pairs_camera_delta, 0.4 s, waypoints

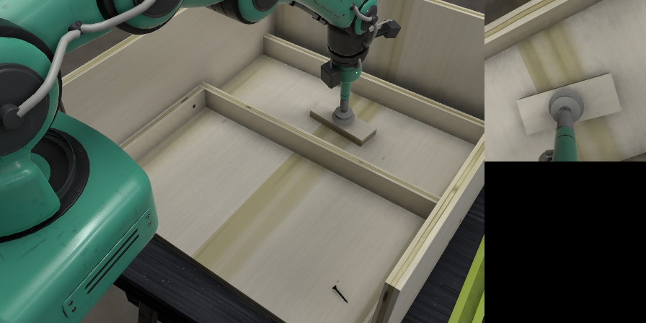R 203 -91 1047, 12 54 84, 53 67 -51, 40. Camera 737, -1 -69 -72

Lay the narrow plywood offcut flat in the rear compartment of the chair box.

position x=-33 y=-52 z=-110 rotation rx=+13.7 ry=+10.1 rz=-8.9
